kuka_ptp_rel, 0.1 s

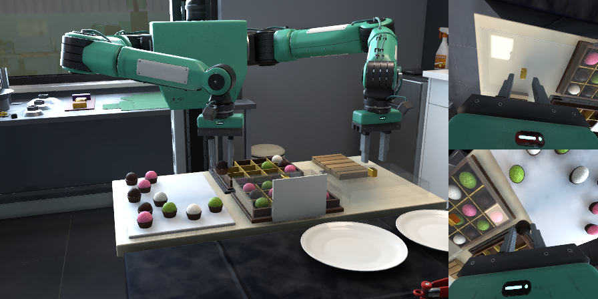R joints 95 18 -102 86 -85 80 -96, 620 -28 855, 0 0 -100, -29 -96 0, 32. L joints 100 47 -112 80 100 -77 34, 682 359 855, 0 -1 -100, 5 -100 1, 40. Torso joints 538. Base. Camera 1707 -236 1205, -94 19 -28, 20 98 -2

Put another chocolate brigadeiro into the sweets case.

R: PTP_REL {A1 -0.03, A2 -2.22, A3 0.33, A4 -0.09, A5 0.01, A6 0.15, A7 2.15}
R: GRIP(30.1)
